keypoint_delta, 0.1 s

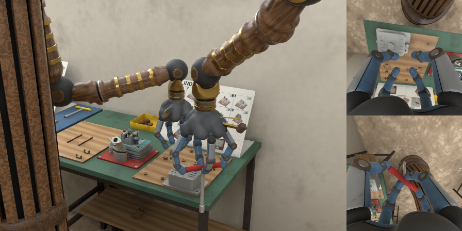R 86 569 1050, 0 100 0, -96 0 -28, 103, tips 0 -61 178, 14 0 178, 0 61 178, -13 0 178. L 9 656 1394, -1 100 0, -92 -1 -40, 53, tips 0 40 179, 33 0 179, 0 -33 179, -34 0 179. Base. Camera 807, 0 36 93, 100 0 0

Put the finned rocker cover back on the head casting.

R500500500486499496514499504t499530491i466500474m501459486r534500475 L517503480508500506495499492t500495499i496500499m500505499r505500499 B500500500
